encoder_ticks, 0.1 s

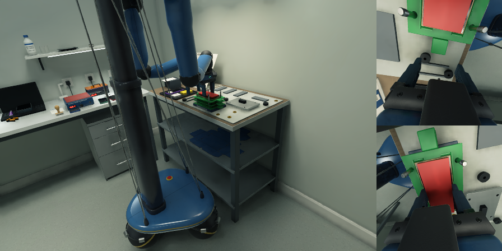R joints -36 5 99 0 -104 -54, 394 11 879, 0 0 -100, 100 -1 0, 57. L joints -11 -7 109 0 -103 -79, 385 157 865, 0 0 -100, -100 0 0, 80. Torso joints 756. Base. Camera -430 -992 1296, 49 75 -44, 81 -58 -10
1641,2106,3172,2048,868,1435,57,1925,1970,3293,2048,879,1147,80,756,0,0,2048

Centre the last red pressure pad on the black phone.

1641,2105,3167,2048,874,1434,68,1925,1969,3293,2048,879,1147,80,756,0,0,2048
